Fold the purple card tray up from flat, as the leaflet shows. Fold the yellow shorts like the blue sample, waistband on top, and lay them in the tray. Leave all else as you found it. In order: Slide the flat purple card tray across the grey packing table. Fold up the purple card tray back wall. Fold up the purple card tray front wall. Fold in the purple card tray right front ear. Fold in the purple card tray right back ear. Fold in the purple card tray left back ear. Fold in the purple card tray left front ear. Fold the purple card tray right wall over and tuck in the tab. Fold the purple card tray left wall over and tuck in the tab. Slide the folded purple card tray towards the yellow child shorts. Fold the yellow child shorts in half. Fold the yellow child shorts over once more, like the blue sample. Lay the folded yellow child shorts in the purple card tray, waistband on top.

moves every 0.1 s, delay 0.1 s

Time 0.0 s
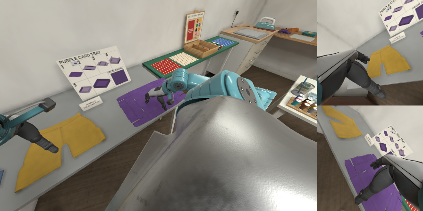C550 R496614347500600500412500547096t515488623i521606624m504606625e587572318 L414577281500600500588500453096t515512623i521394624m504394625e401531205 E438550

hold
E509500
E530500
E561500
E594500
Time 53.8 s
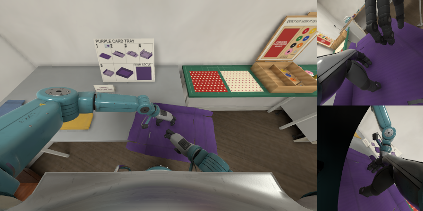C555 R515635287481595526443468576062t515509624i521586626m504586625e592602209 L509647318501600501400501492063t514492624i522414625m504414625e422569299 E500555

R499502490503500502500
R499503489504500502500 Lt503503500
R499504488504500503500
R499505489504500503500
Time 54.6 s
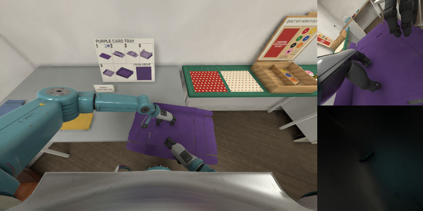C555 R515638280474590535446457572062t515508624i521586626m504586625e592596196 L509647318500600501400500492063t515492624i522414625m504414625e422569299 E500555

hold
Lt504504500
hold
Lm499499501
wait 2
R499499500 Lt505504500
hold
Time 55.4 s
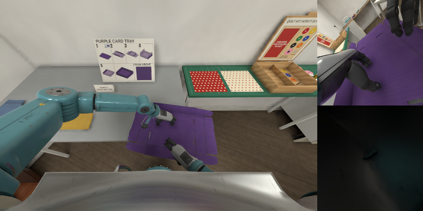C555 R515638279473590535446456572062t515508624i521586626m504586625e592595195 L509647318501600501400501492063t515492624i522414625m504414625e422569299 E500555

hold
hold
L498507499
L498507501 B498500500
L497507503 B496500500
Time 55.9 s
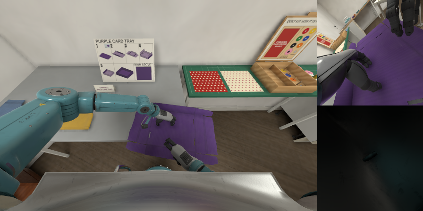C555 R514638279473590535446456572062t515509624i521586626m504586625e591595195 L509647318501600501400501492064t516493624i522414625m504415625e422569299 E500555

L497507505t503502501 B494500500
L498507507 B492500500
L498507509 B490500500
L497508510t502501500m500498500 B488500500
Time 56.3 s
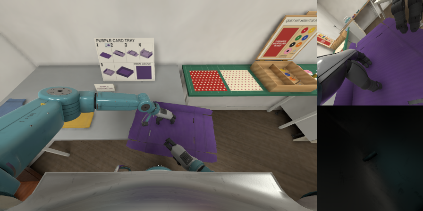C555 R514638279473590535446456572062t515508624i521586626m504586625e592595195 L509647322501600500400501492064t516493625i522414625m504415625e424569300 E500555

L497508512 B487500500
L497508513 B486500500
L498507514 B485500500
L498507514 B485500500
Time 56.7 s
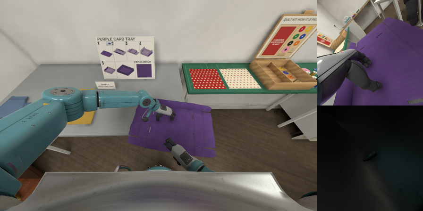C555 R514638279473590535446456572062t515509624i521586626m504586625e592595195 L509647327500600500400500492064t516493625i522414625m504414625e426569301 E500555

L498507514t501501500 B485500500
L498507514 B485500500
L498507514 B485500500
L498507513 B485500500
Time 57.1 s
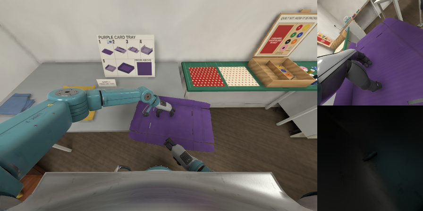C555 R514638279473590535446456572062t515508624i521586626m504586625e592595196 L509647334500600500400500492064t516493624i522414625m504413625e429571301 E500555

L498507513 B486500500
L498507511t501501500m501500501 B488500500
L498507509 B490500500
L498507508 B491500501
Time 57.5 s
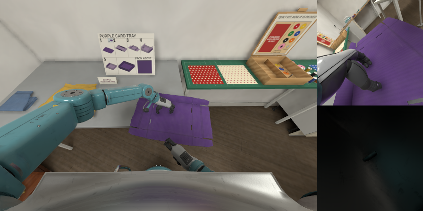C555 R514638279473590535446456572062t515508624i521586626m504586625e591595195 L509647340501600500400501492064t516493624i522414625m504413625e433572301 E500555

L498507506 B492500501
L498507504 B494500500
Lt500501500
L498507499m500501500
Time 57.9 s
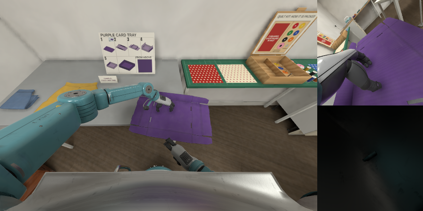C555 R514638279473590535446456572062t515508624i521586626m504586625e591595195 L509647343501600501400501492064t516492624i522414625m504413626e435572300 E500555

hold
hold
hold
Rt501499500i500501500m500499500 L500500500
Rt500494501i498506501m500488496 Lm500501500
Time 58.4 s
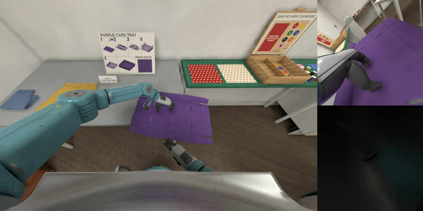C555 R514638279473590535446456572062t515508624i521586626m504586625e592595195 L509647343501600500400501492064t516493624i522414625m504413625e435572300 E500555

Rt500487501i496513500m501467479
Rt500483499i495516498m502461461 Lt500499500
Rt501486497i496513497m502472459
hold
